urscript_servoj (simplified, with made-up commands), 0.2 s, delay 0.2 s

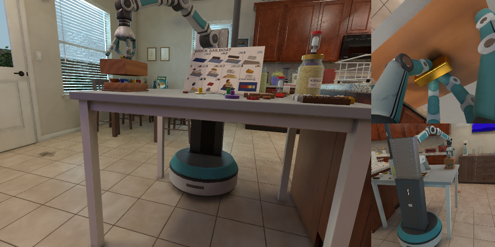R joints 27 55 60 0 65 -117, 678 -320 1014, 0 0 -100, 0 100 0, 13, tips 0 -16 145, 89 -29 145, 7 12 145, -7 12 145, -100 -32 140. Torso joints 759. Base. Camera 1585 298 888, -94 -28 -21, -30 95 3
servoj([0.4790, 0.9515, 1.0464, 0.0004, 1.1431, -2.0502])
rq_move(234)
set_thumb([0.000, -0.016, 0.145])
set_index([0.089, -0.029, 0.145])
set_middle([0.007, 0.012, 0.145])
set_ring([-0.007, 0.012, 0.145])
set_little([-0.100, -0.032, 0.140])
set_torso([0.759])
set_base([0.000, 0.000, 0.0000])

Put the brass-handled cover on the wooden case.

servoj([0.4743, 0.9590, 1.0598, -0.0080, 1.1211, -2.0507])
rq_move(255)
set_thumb([0.000, 0.012, 0.125])
set_middle([0.002, -0.012, 0.130])
set_ring([-0.001, -0.012, 0.130])
